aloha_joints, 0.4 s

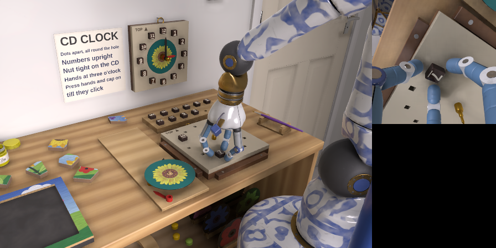R joints -52 -7 -36 136 -8 45 20, 348 64 46, 9 0 -100, 100 3 9, 35, tips 0 -24 146, 22 13 147, -23 13 147. Torso joints 379. Base. Camera -166 559 489, 71 -53 -46, -58 -81 3
[-0.906, -0.126, -0.626, 2.373, -0.146, 0.789, 0.348, 0.24, 0.000, -0.024, 0.146, 0.022, 0.013, 0.147, -0.023, 0.013, 0.147, 0.379, 0.000, 0.000, 0.000]

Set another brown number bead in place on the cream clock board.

[-0.905, -0.134, -0.622, 2.370, -0.152, 0.799, 0.353, 0.27, 0.000, -0.031, 0.148, 0.023, 0.013, 0.147, -0.023, 0.013, 0.147, 0.378, 0.000, 0.000, 0.000]
